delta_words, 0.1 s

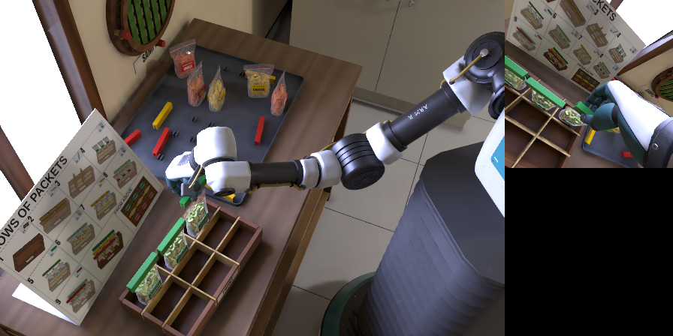R -142 1057 674, 13 99 -6, -89 14 42, 8, tips 17 37 125, 22 61 124, 4 59 122, -10 40 66, -21 39 59. Base. Camera 2044, 0 82 58, 100 0 0

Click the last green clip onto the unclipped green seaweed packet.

R left 1 away 1 tipaway 0 close 8t500526489i499488495m501489493l500500500 B497501506
